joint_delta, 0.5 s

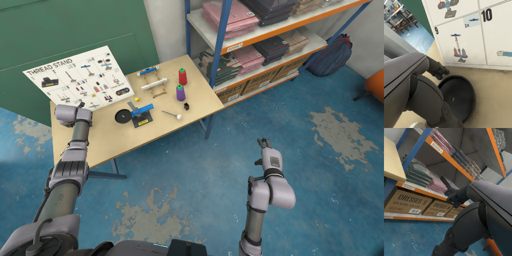R joints -22 1 137 -5 -53 4, 408 -290 119, 42 -6 -90, 90 -5 43, 96, tips 15 -12 123, 26 105 124, 5 106 125, -11 40 66, -27 38 59. L joints 25 40 48 2 -65 69, 450 744 18, 0 0 -100, -10 -99 0, 96, tips 15 12 123, 26 -105 124, 5 -106 125, -11 -40 66, -27 -37 60. Torso joints 369. Base. Head 9 67. Camera 218 9 739, 39 6 -92, 16 -99 0

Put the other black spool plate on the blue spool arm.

Rt500500501i500500500m500500500r500500499l500500500 L502498494497505501490t500491501i499508501m500508500r500500500l500500500
